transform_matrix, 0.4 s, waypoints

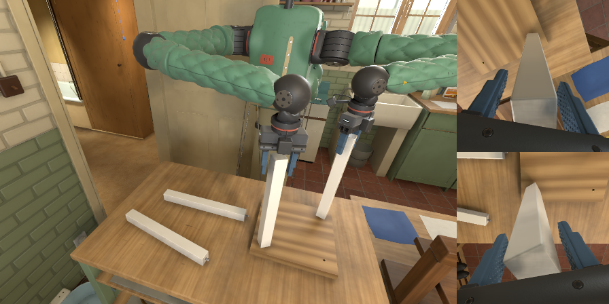R 739 180 344, 0 0 -100, -35 94 0, 60. L 516 352 344, -1 0 -100, -86 52 0, 60. Camera 1242 252 700, -78 -34 -53, -41 91 3
right matrix: -0.935 -0.354 0.001 0.739 -0.354 0.935 -0.002 0.180 0.000 -0.003 -1.000 0.344; gripper: 0.060
left matrix: -0.516 -0.857 -0.006 0.516 -0.857 0.516 -0.003 0.352 0.006 0.003 -1.000 0.344; gripper: 0.060

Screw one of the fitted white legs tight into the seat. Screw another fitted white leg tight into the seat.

right matrix: -0.804 -0.595 0.000 0.739 -0.595 0.804 -0.003 0.179 0.001 -0.002 -1.000 0.343; gripper: 0.007
left matrix: -0.267 -0.964 0.001 0.516 -0.964 0.267 -0.004 0.352 0.003 -0.002 -1.000 0.344; gripper: 0.019
